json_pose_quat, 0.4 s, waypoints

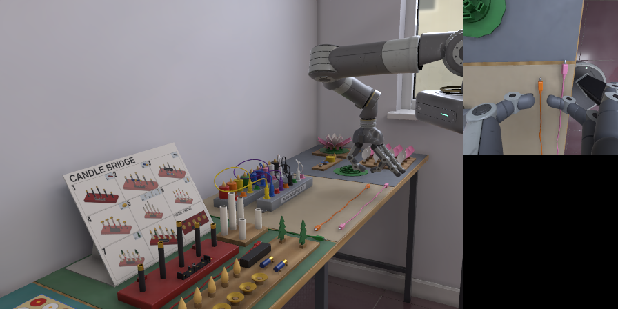R 115 -507 66, -2 3 -100, -73 68 3, 20, tips 0 -23 158, 30 121 160, 0 21 160, -30 125 157. Base. Camera 798 1182 570, -9 -97 -23, -99 10 -4
{"arm": {"position": [0.115, -0.507, 0.066], "rotation": [0.004, 0.397, -0.918, -0.017], "gripper": 0.020, "thumb": [0.000, -0.023, 0.158], "index": [0.030, 0.121, 0.160], "middle": [0.000, 0.021, 0.160], "ring": [-0.030, 0.125, 0.157]}, "base": [0.000, 0.000, 0.000]}

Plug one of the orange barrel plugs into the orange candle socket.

{"arm": {"position": [0.112, -0.504, 0.026], "rotation": [0.006, 0.394, -0.919, -0.015], "index": [0.030, 0.125, 0.156], "middle": [0.000, 0.020, 0.160]}}
